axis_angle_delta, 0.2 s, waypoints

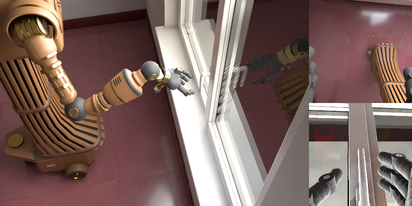R 660 -405 1072, 71 10 -70, -14 99 0, 53, tips 0 -36 145, 23 34 146, 0 34 146, -23 34 146. L 437 369 1225, 0 0 -100, 0 -100 0, 126, tips 0 76 145, 23 -74 147, 0 -74 147, -23 -74 147. Camera 371 -1436 2415, 8 58 -81, 98 -17 -3

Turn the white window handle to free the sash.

right position: 1.3 0.4 -0.9; rotation: -0.03 -1.00 0.03 0.7; gripper: 3.1; thumb: 0.0 1.1 0.0; index: 0.0 -1.1 0.0; middle: 0.0 -1.1 0.0; ring: 0.0 -1.1 0.0
left position: -0.1 0.1 0.0; rotation: -0.46 -0.65 -0.61 0.1
